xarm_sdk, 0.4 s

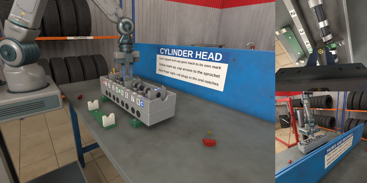R 452 -224 966, 1 -1 -100, 97 -24 2, 21. Base. Camera 78 -841 1156, 54 77 -34, 82 -57 -1
arm.set_servo_cartesian([452.3, -223.7, 965.5, 179.1, 0.3, 76.3])
arm.set_gripper_position(162)
base.move(0.0, 0.0, 0.0)

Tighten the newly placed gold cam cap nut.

arm.set_servo_cartesian([452.0, -223.3, 965.2, 179.5, 0.5, 119.3])
arm.set_gripper_position(0)
